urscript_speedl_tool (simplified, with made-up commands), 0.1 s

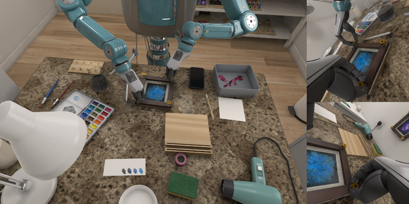R -72 623 496, 0 100 0, 57 0 -82, 8, tips 14 35 124, 24 58 125, 6 59 125. L 91 623 624, 1 100 1, 58 -1 81, 9, tips 16 -34 124, 24 -58 125, 6 -58 125. Base. Camera 672, 0 80 60, 100 0 0

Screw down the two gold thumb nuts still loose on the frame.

right: speedl(in_tool([-0.005, 0.009, 0.001, 0.00, 0.03, 1.61]), a=5)
right: rq_move(255)
right: set_thumb([0.000, 0.000, 0.000])
right: set_index([0.000, 0.000, 0.000])
right: set_middle([0.000, 0.000, 0.000])
left: speedl(in_tool([0.000, 0.000, 0.000, -0.02, 0.01, 1.62]), a=5)
left: rq_move(255)
left: set_thumb([0.000, 0.000, 0.000])
left: set_index([0.000, 0.000, 0.000])
left: set_middle([0.000, 0.000, 0.000])
set_base([0.000, 0.000, 0.00])
